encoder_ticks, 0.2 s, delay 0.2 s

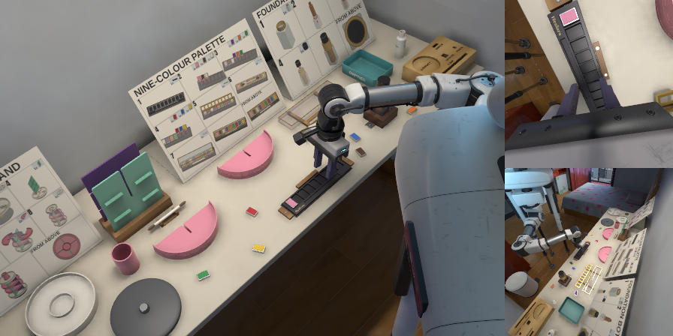R joints 17 88 -86 118 -86 88 -28, 543 313 834, -9 12 -99, 79 62 0, 39. Torso joints 557. Base. Camera -369 347 1909, 65 11 -75, 4 -99 -11
2242,3044,1074,3386,1068,3044,1733,39,557,0,0,2048

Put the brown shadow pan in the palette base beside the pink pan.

2347,3065,1058,3369,1049,3082,1686,39,556,0,0,2048
